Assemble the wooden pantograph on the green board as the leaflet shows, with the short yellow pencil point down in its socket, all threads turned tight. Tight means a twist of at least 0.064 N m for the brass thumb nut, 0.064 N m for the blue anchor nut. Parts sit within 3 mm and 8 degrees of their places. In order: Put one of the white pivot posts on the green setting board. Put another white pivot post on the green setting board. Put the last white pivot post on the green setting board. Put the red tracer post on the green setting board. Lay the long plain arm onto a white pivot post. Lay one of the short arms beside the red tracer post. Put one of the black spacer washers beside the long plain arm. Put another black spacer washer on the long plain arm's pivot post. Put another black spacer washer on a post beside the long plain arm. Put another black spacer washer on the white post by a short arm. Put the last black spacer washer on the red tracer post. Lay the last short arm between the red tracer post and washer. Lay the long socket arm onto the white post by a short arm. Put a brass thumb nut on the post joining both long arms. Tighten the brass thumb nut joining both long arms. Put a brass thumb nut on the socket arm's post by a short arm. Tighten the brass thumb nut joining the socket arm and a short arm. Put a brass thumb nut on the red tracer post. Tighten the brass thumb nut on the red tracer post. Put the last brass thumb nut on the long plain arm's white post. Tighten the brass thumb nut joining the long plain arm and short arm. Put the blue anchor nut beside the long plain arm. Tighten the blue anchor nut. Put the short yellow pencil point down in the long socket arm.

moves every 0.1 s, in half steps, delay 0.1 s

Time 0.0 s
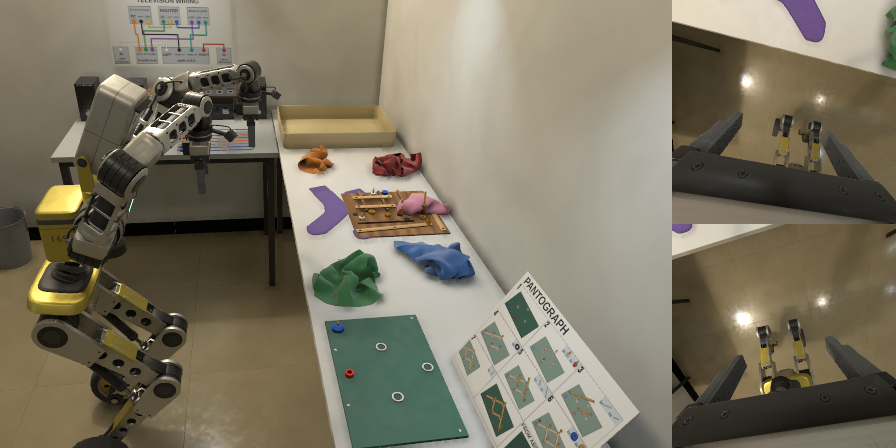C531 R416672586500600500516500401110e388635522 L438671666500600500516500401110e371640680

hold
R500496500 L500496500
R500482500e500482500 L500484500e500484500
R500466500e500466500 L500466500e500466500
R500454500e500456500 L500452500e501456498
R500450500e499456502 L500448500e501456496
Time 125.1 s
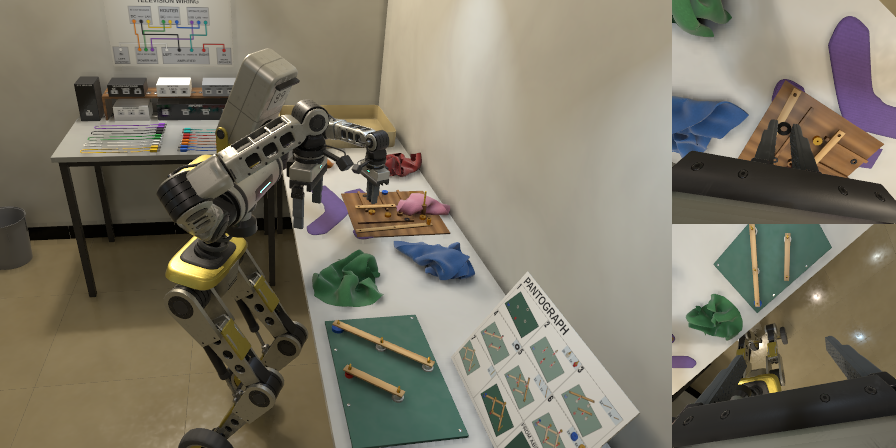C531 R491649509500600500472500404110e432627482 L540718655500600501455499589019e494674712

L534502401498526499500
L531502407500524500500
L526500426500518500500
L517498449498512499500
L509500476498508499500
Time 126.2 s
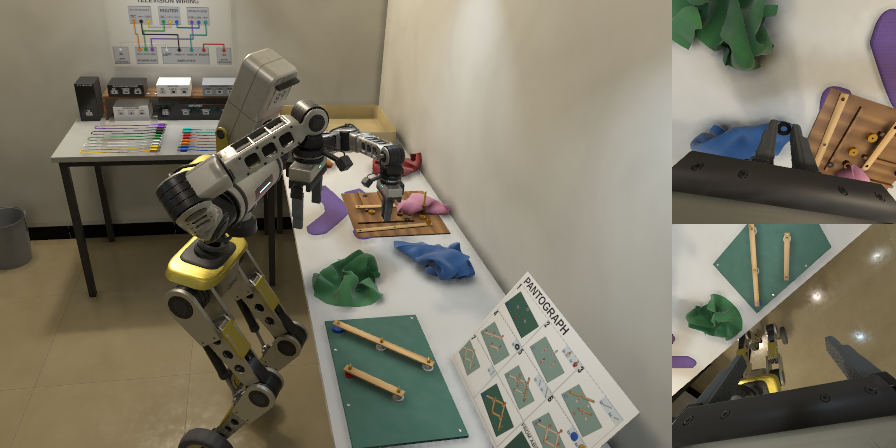C531 R490649508500600500471500404110e432627482 L550718630500600500477500597019e517677693

L501500498 B500500457
R499500497 B500500444
R498500499 L499500497 B500500435
R498500499 B500500429
R498500499 B500500427
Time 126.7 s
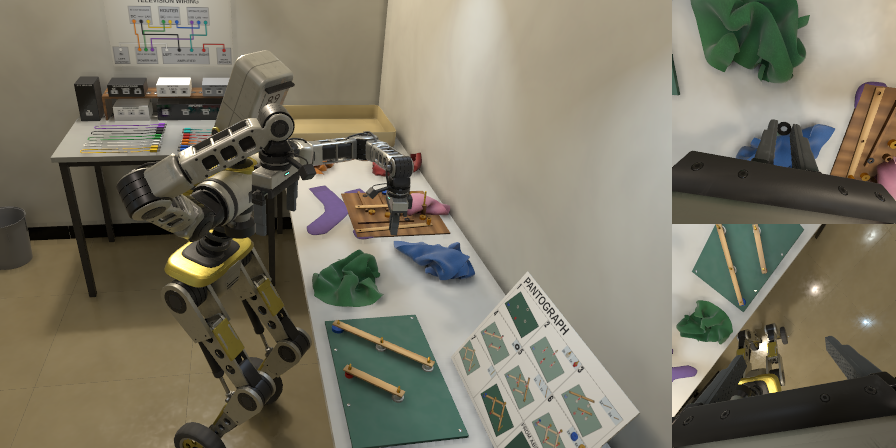C531 R472649499500600500453500412110e413627483 L553718606500600500496500600019e532677677

B500500428
B500500432
B500500440
B500500451
L502500501 B500500464
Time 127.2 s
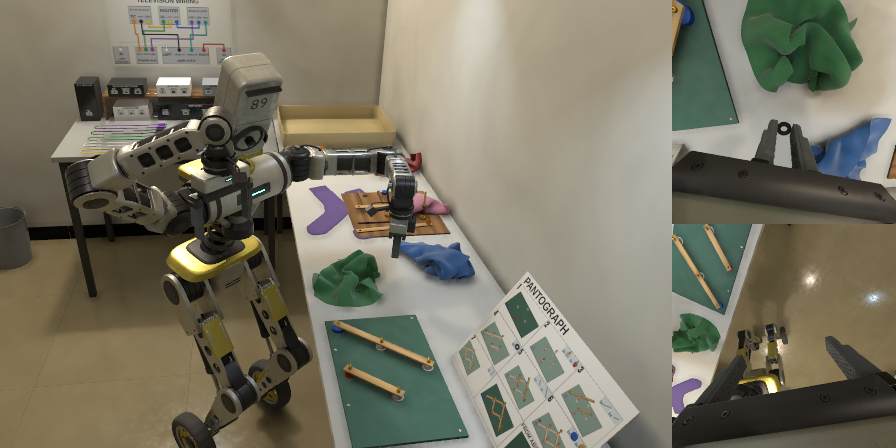C531 R446649491500600500433500426110e384627492 L552718575500600500520500598019e549677648

R502500501 B500500479
L501500503
R504500501
hold
hold
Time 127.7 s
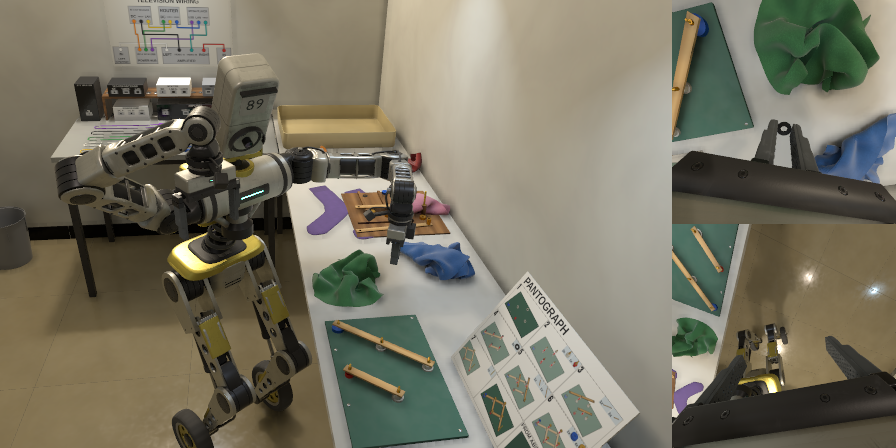C531 R441649491500600500429500429110e377627495 L551718570500600500525500597019e552677640

hold
L484500485500506500500
L466500466500514500500
L446500445500522500500
L431500433500526500500
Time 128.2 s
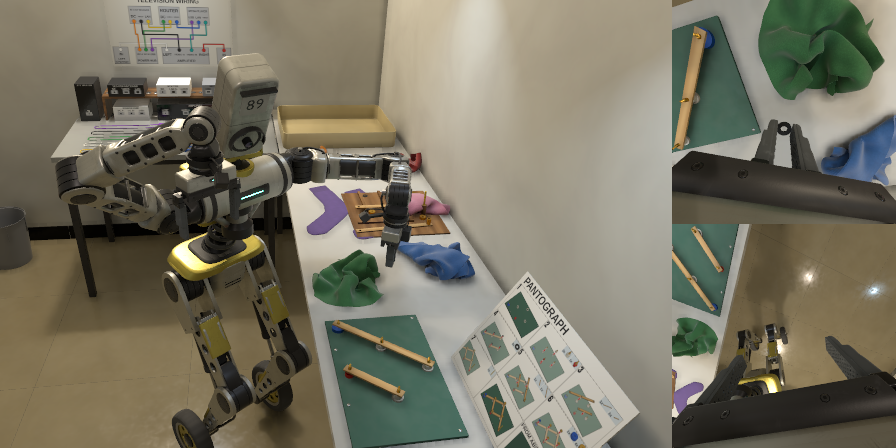C531 R441649491500600500429500430110e377627495 L544718563500600500534500594019e553677633

L425500426500528500500
L426500425500530500500
L426500425498530499500
L424500426497530501500
L425502426499530502500
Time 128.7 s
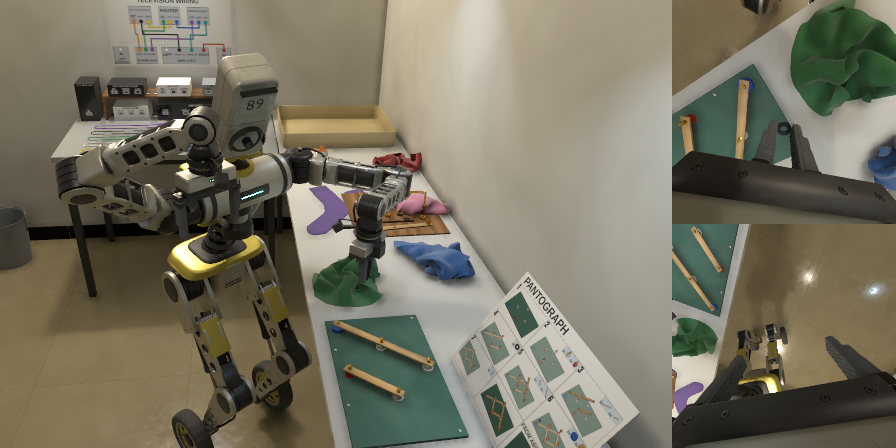C531 R441649491500600500429500430110e377627495 L525718543500600500558500581019e551678608

L428510430500528500500
L445538447498522499500
L464566465498514499500
L485568483
L495552496
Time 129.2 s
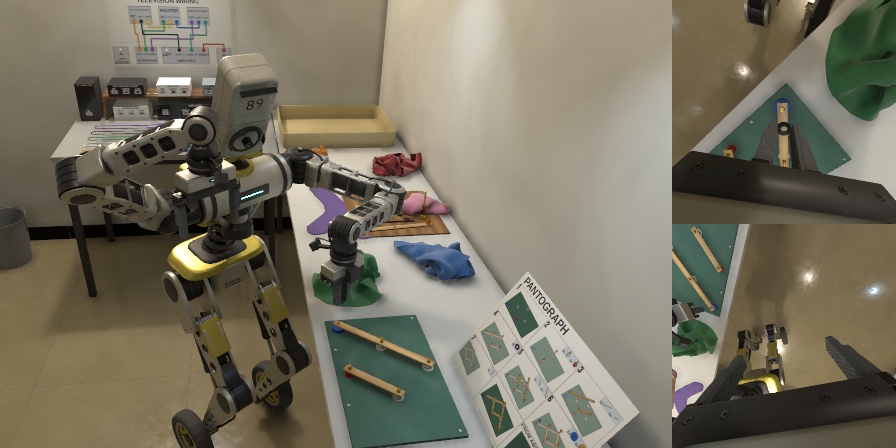C531 R441649491500600500429500430110e377627495 L512728530500600500571499570019e546681594

L500528500
hold
hold
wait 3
L500504500
L500510500
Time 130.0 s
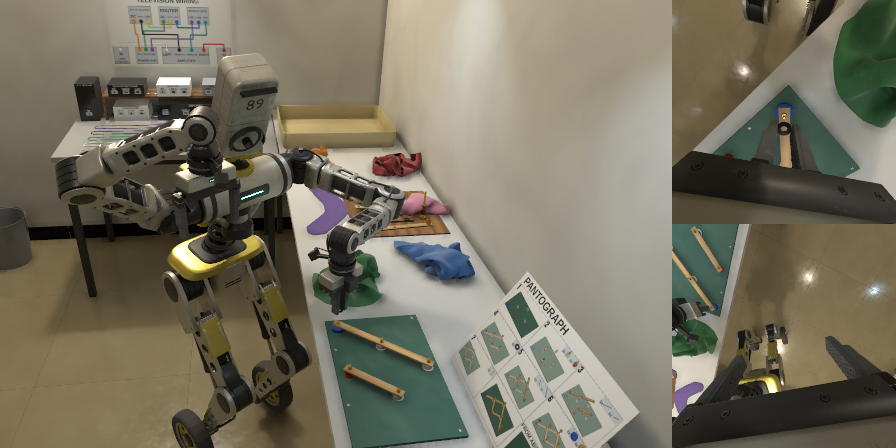C531 R441649491500600500429500430110e377627495 L512733530500600500571500570019e545685594

L500512500
L502512501
L501512503
L499512502
L500512500
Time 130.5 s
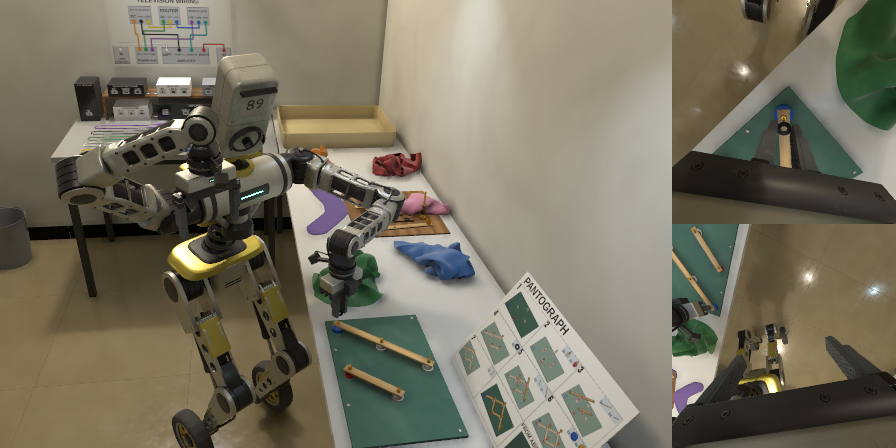C531 R441649491500600500429500430110e377627495 L512736531500600500571500570019e545686595

L500512500
L500510500
L500510500
L500512500
L500512500500500500490
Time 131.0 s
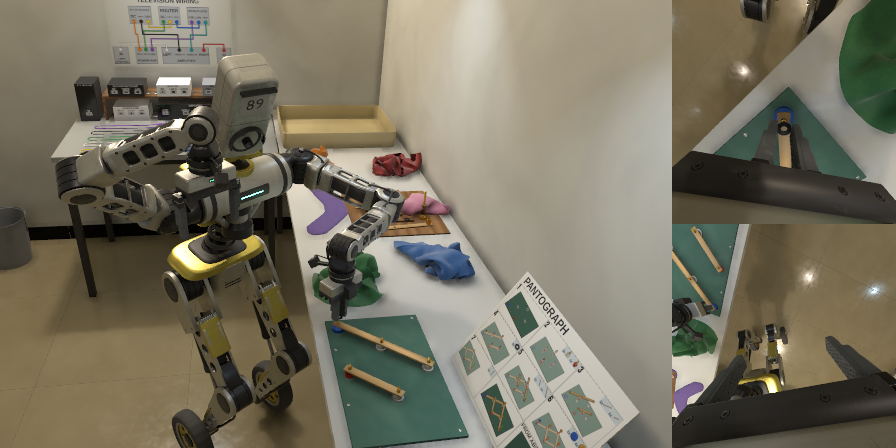C531 R441649491500600500429500430110e377627495 L512739530500600500571500570019e545688595

L500512500
L500512500
L500512500
L500510500
L500510500
